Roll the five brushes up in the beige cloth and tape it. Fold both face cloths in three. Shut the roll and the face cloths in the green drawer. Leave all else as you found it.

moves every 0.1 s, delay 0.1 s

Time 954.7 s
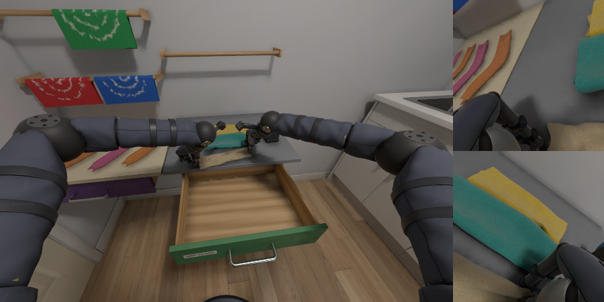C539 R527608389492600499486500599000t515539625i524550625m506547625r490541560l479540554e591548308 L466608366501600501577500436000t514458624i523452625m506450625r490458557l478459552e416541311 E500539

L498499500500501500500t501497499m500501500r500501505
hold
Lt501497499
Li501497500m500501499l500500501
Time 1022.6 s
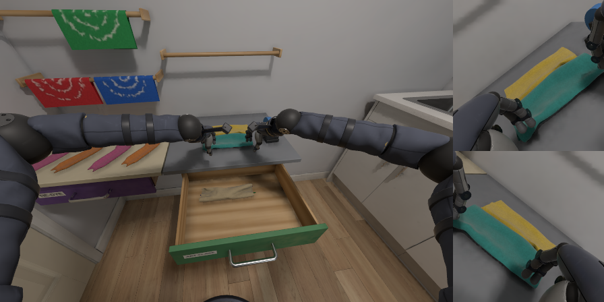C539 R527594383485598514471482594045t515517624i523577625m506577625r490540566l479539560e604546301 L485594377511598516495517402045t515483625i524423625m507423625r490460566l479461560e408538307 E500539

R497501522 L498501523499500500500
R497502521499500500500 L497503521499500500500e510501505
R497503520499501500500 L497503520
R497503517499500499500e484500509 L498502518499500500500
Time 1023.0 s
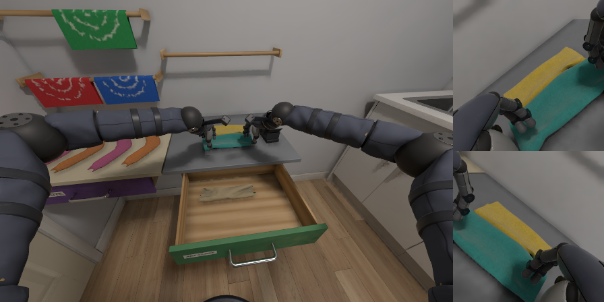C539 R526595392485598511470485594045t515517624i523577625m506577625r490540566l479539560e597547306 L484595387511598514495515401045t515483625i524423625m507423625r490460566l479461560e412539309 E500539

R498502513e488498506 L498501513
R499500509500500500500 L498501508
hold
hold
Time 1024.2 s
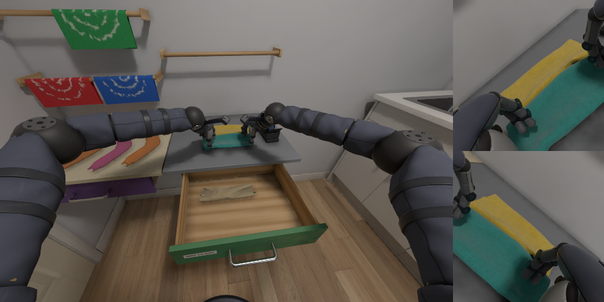C539 R525601398490599509470489595045t515517624i523577625m506577625r490540566l479539560e590549309 L483601392508599510495511401045t515483625i524423625m507423625r490460566l479461560e416543312 E500539

R500509502499500499500 L500509502499500501500
R500508501 L500508501
R500507500499500500500 L500507500499500500500
R500506500 L500505500
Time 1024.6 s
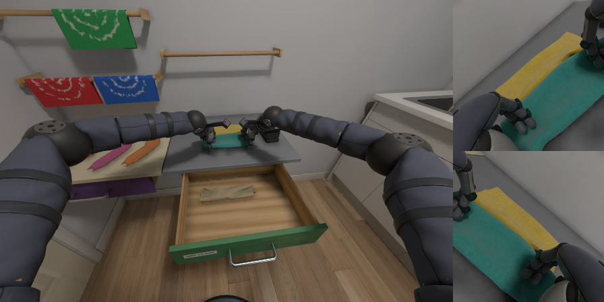C539 R525605398490599507470490595045t515517624i523577625m506577625r490540566l479539560e589551310 L483605393508599509495509401045t515483625i524423625m507423625r490460566l479461560e417545312 E500539

R499505500 L500504500
R500504500 L500504500
L500503500
hold
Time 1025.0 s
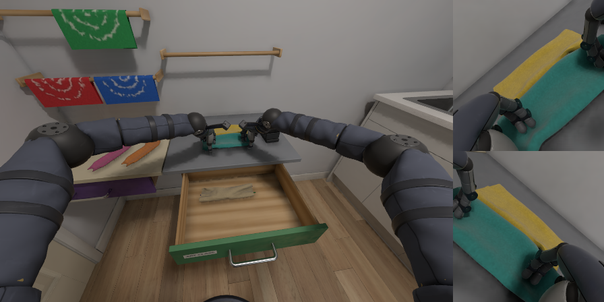C539 R525607398490599507470491595045t515517624i523577625m506577625r490540566l479539560e588552310 L483607393508599509495509401045t515483625i524423625m507423625r490460566l479461560e418546312 E500539

R500500500
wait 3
R500501499 L500501499
R500501498 L500501498e501495500
R501501496 L500501496e500496500
R501501493 L501500493m500501500
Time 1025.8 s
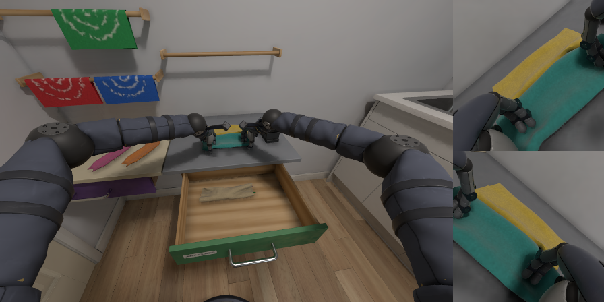C539 R525607398490599507470491595045t515517624i523577625m506577625r490540566l479539560e589552310 L483607392508599509495509401045t515483625i524423625m507423625r490460566l479461560e417545312 E500539

R501500490 L501500490
R501500489 L501500490
R502500490 L501500490
R502500490 L502500490
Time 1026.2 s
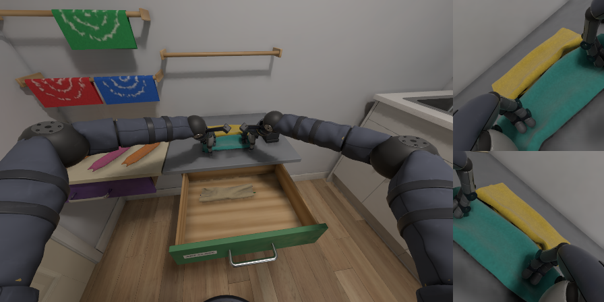C539 R526607394490599507470490595045t515517624i523577625m506577625r490540566l479539560e593552308 L484607389508599509495509401045t515483625i524423625m507423625r490460566l479461560e415544311 E500539

R501500490 L502500490499500500500
R501500490e506496497 L501500490
R501500490e506496497 L501500490
R501500491e505496497 L501500491m499501500
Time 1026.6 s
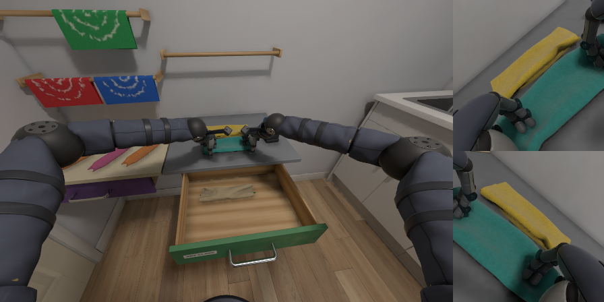C539 R526608390490599507470490595045t515517624i523577625m506577625r490540566l479539560e596551307 L484608384508599508495509400045t515483625i524423625m507423625r490460566l479461560e414544311 E500539

R501501493e503497498 L501501493
Re502501499
hold
hold
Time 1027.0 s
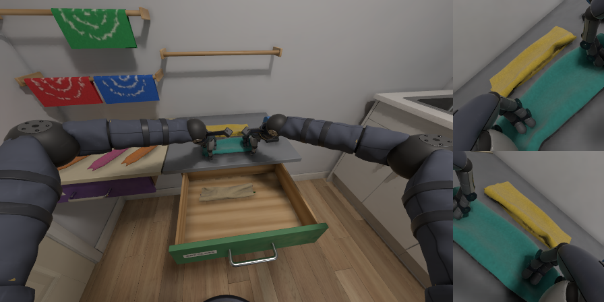C539 R527607387490599507470490595045t515517624i523577625m506577625r490540566l479539560e597550306 L485607382508599508495509400045t515483625i524423625m506424625r490460566l479461560e413543310 E500539

Lm501500500
R500500499 L500500499
R500500497 L500500497
R501500494m500499501 L501500494501500500500
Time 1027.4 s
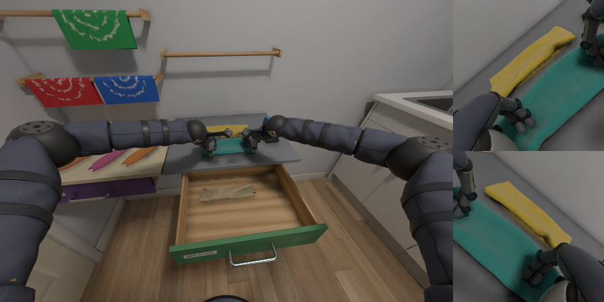C539 R527607387490599507470491595045t515517624i523577625m506577625r490540566l479539560e597550306 L485607381508599508495509400045t515483625i524423625m506424625r490460566l479461560e413544310 E500539

R502500490 L502500490
R502500486501500500500 L502500486501500500500
R502500483m500499500 L502500483
R502501482501500500500 L502500482501500500500e495496497
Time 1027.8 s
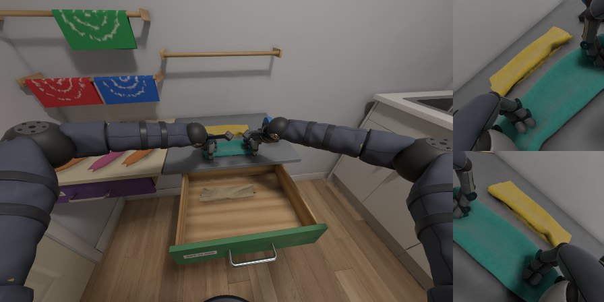C539 R527607382490599508470490595045t515517624i523577625m506577626r490540566l479539560e601550303 L485607377508599510495510401045t515483625i524423625m507423625r490460566l479461560e410543309 E500539

R502501482501500501500m500500499 L503500482502500500500e495496497
R503501482502500501500 L502501483502500500500e494498497
R503502484505500501500 L501502485504500500500m499500500
R502503487507500502500 L501503487507500500500
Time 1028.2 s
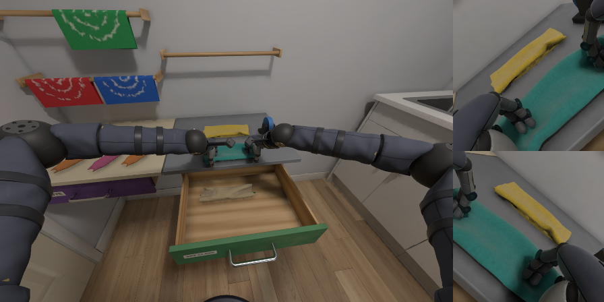C539 R528608375490599511470486594045t515517624i523577625m506577625r490540566l479539560e607551299 L486608369508599513495514401045t515483625i524423625m507423625r490460566l479461560e408543308 E500539

R501503490509500503500 L502504489510500500500
R501504491511500503500e513512490 L502504491512500500500
R501505491512500503500e512515489 L501504491513500500500e498508500
R501505492513500503500e511520489 L500504491513499500500m501500500
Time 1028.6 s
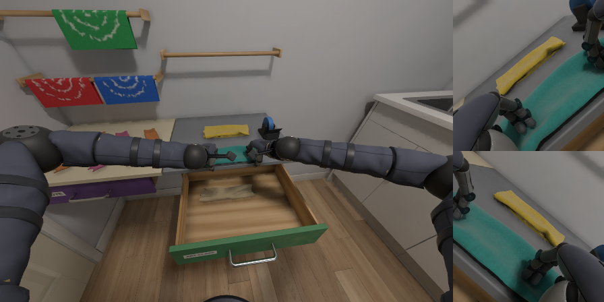C539 R529609371486595526471471591045t515517624i523577625m506577625r490540566l479539560e612556295 L487609365508595529495529404045t515483625i524423625m506423625r490460566l479461560e407546308 E500539

R501504492513500504500e511521488 L501504492513499500500
R501505493512500504500 L502505493513500500500
R502505494512501504500 L501505494513500500500
R501504495513501504500 L500505494513500500500
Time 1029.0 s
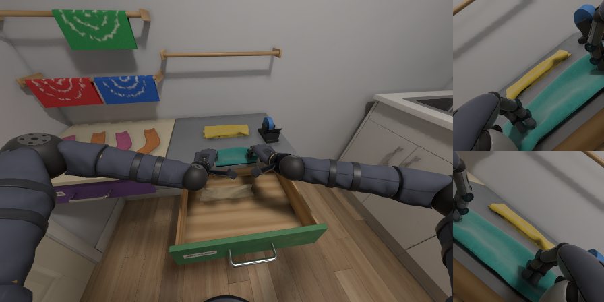C539 R529611368481588544474453584045t515517624i523577625m506577625r490540566l479539560e616566290 L487610363508588547496548412045t515483625i524423625m507423625r490460566l479461560e407552309 E500539

R501504495513500503500m500499500 L500504495513499500500
R501505495513500503500 L501504495513499500500
R501505495513500504500e502513493 L501505495513500500500e508513503
R501505496513501504500m500501500e501521490 L501505495513500500500
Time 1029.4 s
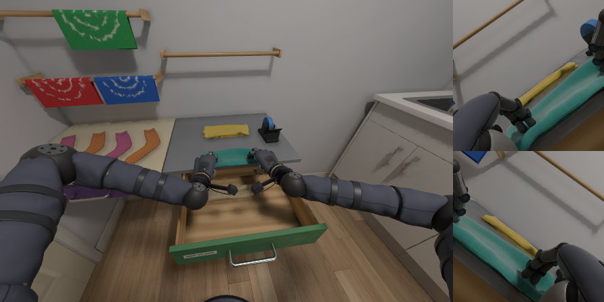C539 R529612366477577560477436573045t515517624i523577625m506576625r490540566l479539560e618575285 L487612361508577564497564423045t515483625i524423625m507423625r490460566l479461560e409558310 E500539

R501504496512501503500m500501500 L500504496513500500500
R501505496511500503500m500501500 L501504496511500500500
R501503498509500502500m500499500 L500503497508500500500
R500503498505500502500m500499500 L500502498506499500500
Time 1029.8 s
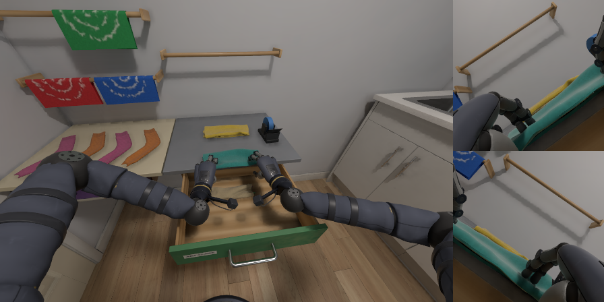C539 R530613365474564572480423561046t515517624i523577625m506578625r490540566l479539560e618583281 L488613360508564576497576436045t515483625i524423625m507423625r490460566l479461560e412564310 E500539

hold
R500500499501500500500
hold
R500500500
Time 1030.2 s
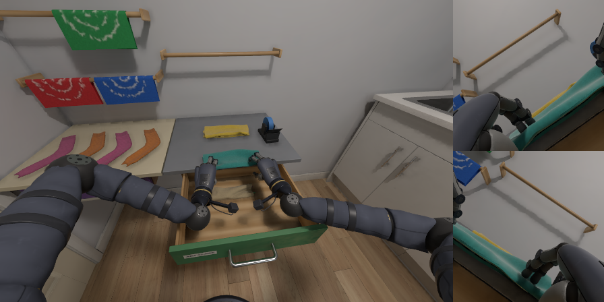C539 R529613365473561574481421558045t515517624i523577625m506577625r490540566l479539560e618584281 L488613360507561579498579439045t515483625i524423625m507423625r490460566l479461560e413565311 E500539

hold
R500498501499500500500 L500498500499500500500
R500496501498500500500 L500496501498500500500
R500494502497500499500 L499494502498500500500
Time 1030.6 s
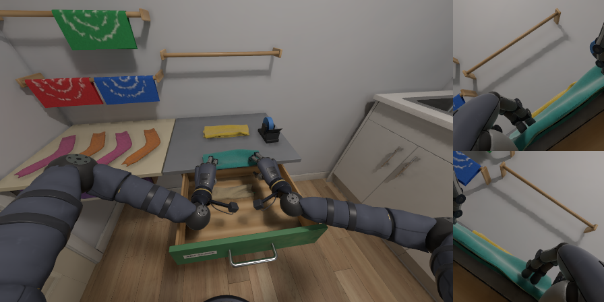C539 R529613365473562573481422559045t515517624i523577625m506577625r490540566l479539560e618584281 L488612360507563578498578437045t515483625i524423625m507423625r490460566l479461560e412564310 E500539

R499494503497500499500 L499494503497500500500
R498495506496500499500 L499495507496500500500e496489500
R498497509496500498500 L499497510495500500500
R499498510496500498500 L499499510496500500500
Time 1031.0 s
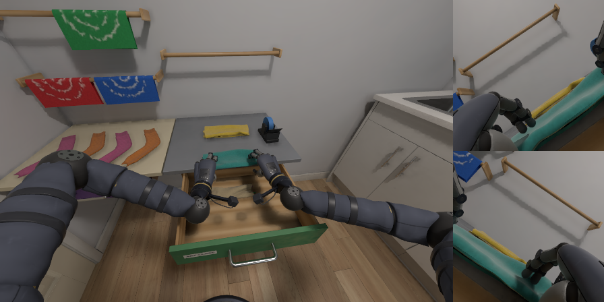C539 R529611368475567570480426564045t515517624i523577625m506577625r490540566l479539560e617581283 L487610362507567574497574433045t515483625i524423625m507423625r490460566l479461560e411560310 E500539

R499500509497500499500 L498500508497500500500
R499502505498500500500 L499502505498500500500
R499504502 L500504502
R500504501 L500505501
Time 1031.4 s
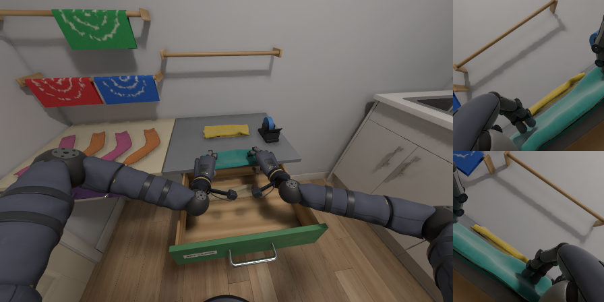C539 R529611370475569568479428566045t515517624i523577625m506577625r490540566l479539560e616580285 L487611365507569572497572431045t515483625i524423625m507423625r490460566l479461560e411560310 E500539

R500504501 L500504500
R500502500
L500500500
hold
hold
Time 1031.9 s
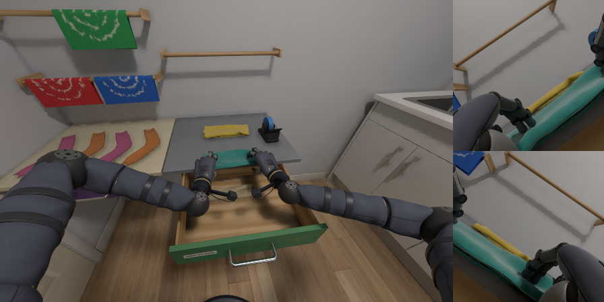C539 R529612370475569568479428566045t515517624i523577625m506577625r490540566l479539560e616581285 L487612365507569572497572431045t515483625i524423625m507423625r490460566l479461560e411561310 E500539

R500501498501500500500 L500500498
R501501496 L500501496501500500500
R501501494502500500500 L501501494502500500500
R501501493503500501500 L501501492503500500500e502502501
R501501492503500501500 L501502492503500500500e503503501
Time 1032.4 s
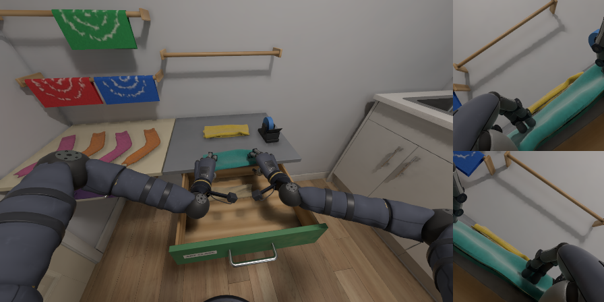C539 R529613368475567569479426564045t515517624i523577625m506577625r490540566l479539560e617582283 L487612363507568573498574432045t515483625i524423625m507423625r490460566l479461560e411562310 E500539

R501501492502500501500 L501501492503500500500e503503501
R501501494502500501500 L501501494502500500500
R501501495502500501500 L501501496502500500500
Rm500499500
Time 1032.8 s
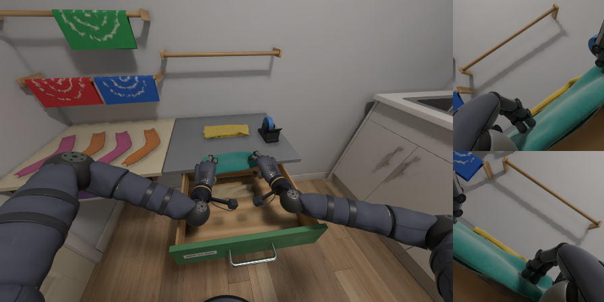C539 R529613366474565572481424562045t515517624i523577625m506577625r490540566l479539560e618584281 L488613360507565576498576435045t515483625i524423625m507423625r490460566l479461560e412563311 E500539

L500500499
hold
hold
R500501501501500500500e499498502 L500500501501500500500
R499501501502500500500 L500501502502500500500
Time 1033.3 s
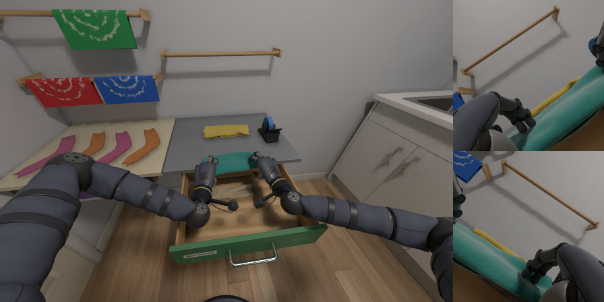C539 R530613365474564572481423561045t515517624i523577625m506577625r490540566l479539560e618584281 L488613360507564576498577436045t515483625i524423625m507423625r490460566l479461560e412564311 E500539

R499501502502500501500 L499501504503500500500
R500501503503500501500 L499501505503500500500
R500501503503500501500 L499501505503500500500
R500502503503500501500 L500502505503500500500
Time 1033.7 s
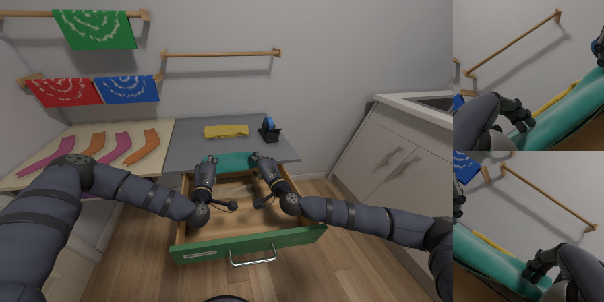C539 R529613366473561575482420558045t515517624i523577625m506577625r490540566l479539560e617585281 L487613362507561579498579439045t515483625i524423625m507423625r490460566l479461560e413565311 E500539

R500501503503500501500 L500501504503500500500
R500501502503500501500 L499500503503500500500
L499500502
hold
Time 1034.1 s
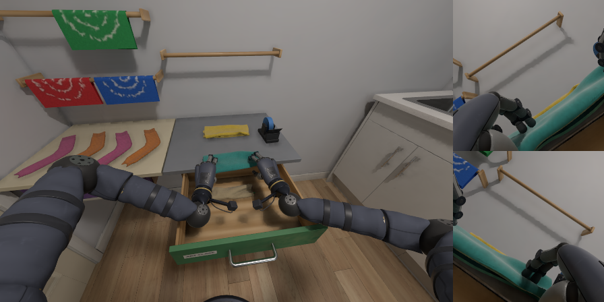C539 R529614367472557577483418554045t515517624i523577625m506577625r490540566l479539560e617587281 L487614363507557582498582443045t515483625i524423625m507423625r490460566l479461560e413566311 E500539

hold
hold
R499497500499500499500
R498495501498501499500
R498494502496501498500
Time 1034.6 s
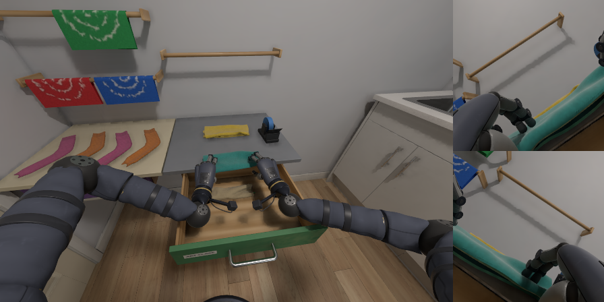C539 R529613367473558577482418555045t515517624i523577625m506576625r490540566l479539560e616586281 L487614363507557582498582443045t515483625i524423625m507423625r490460566l479461560e413566311 E500539

R497494504495501498500
R497495507494501498500
R496498508494500498500
R498501506496500498500m500501500
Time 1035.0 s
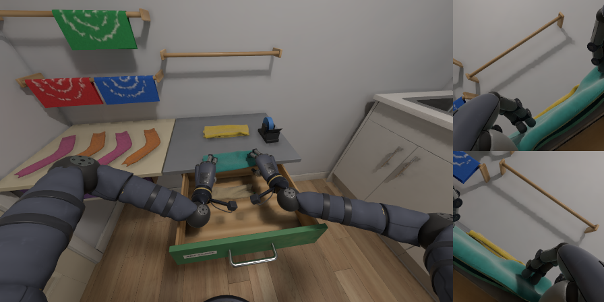C539 R528611369475564573481423561045t515517624i523577625m506576625r490540566l479539560e615583285 L487613363507557582498582443045t515483625i524423625m507423625r490460566l479461560e413566311 E500539

R499504503498500499500
R500505501
R500505500
hold
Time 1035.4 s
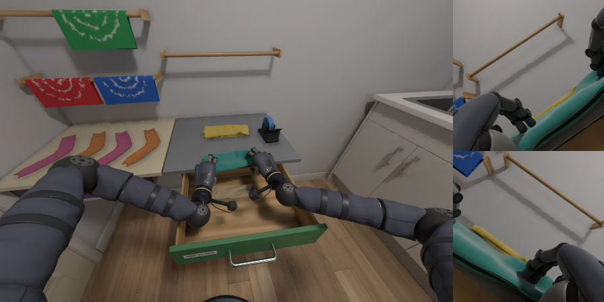C539 R528613371476567571480425563045t515517624i523577625m506577625r490540566l479539560e615583285 L487613363507557582498582443045t515483625i524423625m507423625r490460566l479461560e413566311 E500539

hold
Rm500499500
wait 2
R500501499501500500500
R500501497502500501500m500499500
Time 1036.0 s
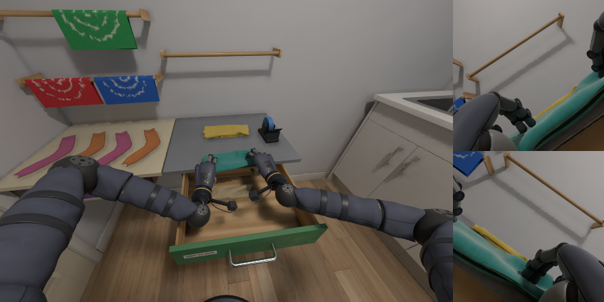C539 R528613370476566571480425563045t515517624i523577625m506577625r490540566l479539560e615583285 L487614363507557582498582443045t515483625i524423625m507423625r490460566l479461560e413566311 E500539

R500501496503500501500
R501501495505500501500i501499500
R501502495505500502500
R501502495505500502500
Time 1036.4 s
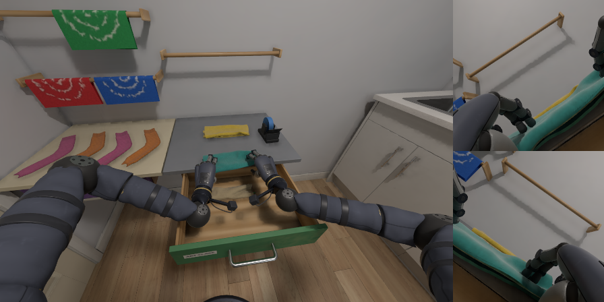C539 R528614368475561575481421558045t515517624i524577625m506577625r490540566l479539560e615586283 L487614363507557582498582443045t515483625i524423625m507423625r490460566l479461560e413566311 E500539

R501502496504500501500i500499500
R500501497503500501500m500498500
R500501499
Ri499499500
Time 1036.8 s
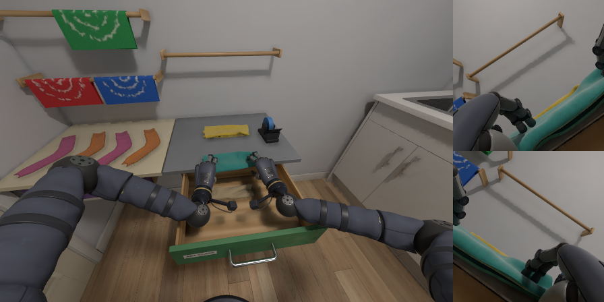C539 R528614367474557578483418554045t515517624i524577625m506577626r490540566l479539560e615588281 L487613363507557582498582443045t515483625i524423625m507423625r490460566l479461560e413566311 E500539

hold
Rm500499499
R500500500t500504500i500495500m500495500 Lt500495500i500504500m500504500
Rt500505500 Li500510500m500505500
R500499499t500505500i500495500m500495500 L500499499t500495500i500505500m500505500
R500499499t500505500i500494500m500494500 L500498499t500495500i500505500m500505500
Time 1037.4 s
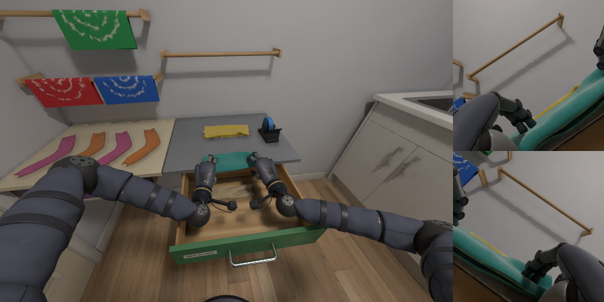C539 R528614367474557578483418554039t515520625i524574626m506574626r490540566l479539560e615588281 L487613363507557582498582443037t515479625i524429626m507427625r490460566l479461560e413566311 E500539

R501499499t500504500i500494500m500494500 Lt500496500i500504500m500505500
R501498499t500505500i500494500m500494500 L500499499t500496500m500505500
R501499498t501504499i499496499m500496498e501496501 L500498499t500495499i499504499m499503499r500500499l500500499
R501499499t500502500i500497499m500496499 L500498499t500490498i499506499m499506498r500500497l500500498
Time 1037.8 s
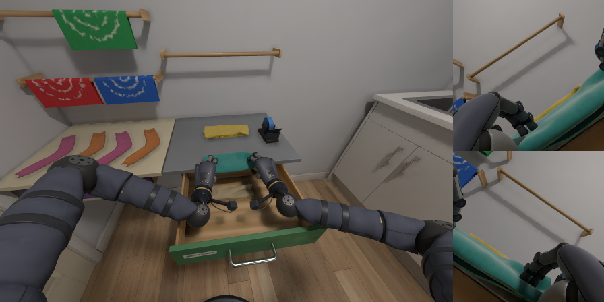C539 R528613367474557578483418554029t515526625i524569626m507570626r490540566l479539560e616587281 L487613363507557582498582443029t515475625i524431626m507431626r490460566l479461560e413565311 E500539

R501499499 L500498499t501488497i499508498m500507498l501500497
R501499499i500498500 Lr500500497
L500499500t500497499r500500497l501500497
R500499500i499498500m500497499 Lt499502501i500502500m500501500r500500497
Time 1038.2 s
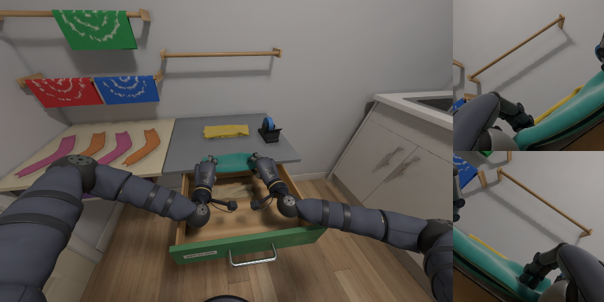C539 R528613366474557578483418555026t515527625i524568626m507568626r490540566l479539560e616587281 L487612363507557582498582443012t516464622i523437624m507436624r490460563l479461557e413565311 E500539

Ri500498500 Lt499504501i500501500r500500497l500500498
Ri500498500m499497499 Lr500499498l500499499
L500500500t500502501r500498500
Lt500502501m500500501l500499501
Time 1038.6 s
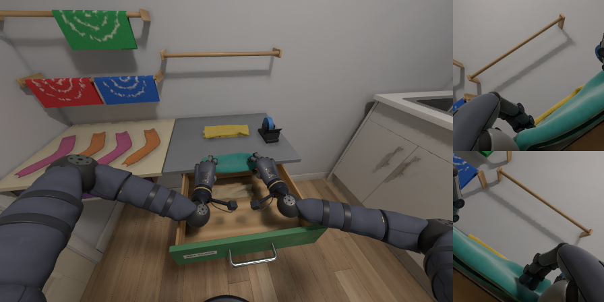C539 R528612366474557578483418555025t515527625i524567626m506567625r490540566l479539560e616587281 L487612363507557582498582443017t515468624i524437625m507436624r491459560l479460554e413565311 E500539

Ri499498499 Li500500501r499499502l500500502
Lt500501500r499500502
Ri500499499 Lr500501502l500501502
Li500501500r500501502
Rt500503500i500498500m500497500 Lt500499500i500502499r500500502
R500500500t500506500i500496500m501495500 L500500500t500494499i499504499m500504499r500500501
R500499501 L500499500t501488497i499507498m499506498r500499498l500499499
